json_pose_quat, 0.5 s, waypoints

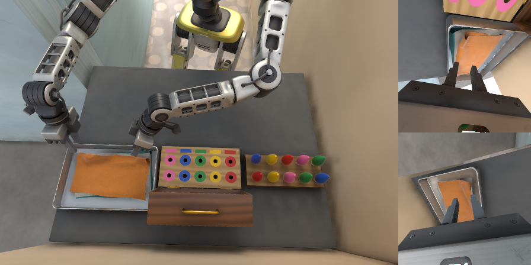R 660 -216 889, 31 10 -95, -89 -31 -32, 28. L 600 -26 888, 43 -35 -83, 89 31 32, 28. Base. Camera 730 227 1561, -35 -11 -93, -35 94 2
{"right": {"position": [0.660, -0.216, 0.889], "rotation": [0.132, -0.805, 0.571, -0.097], "gripper": 0.028}, "left": {"position": [0.600, -0.026, 0.888], "rotation": [0.289, 0.586, 0.757, -0.010], "gripper": 0.028}, "base": [0.000, 0.000, 0.000]}

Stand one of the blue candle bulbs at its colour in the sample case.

{"left": {"position": [0.587, 0.008, 0.907], "rotation": [0.225, 0.623, 0.749, 0.010]}}
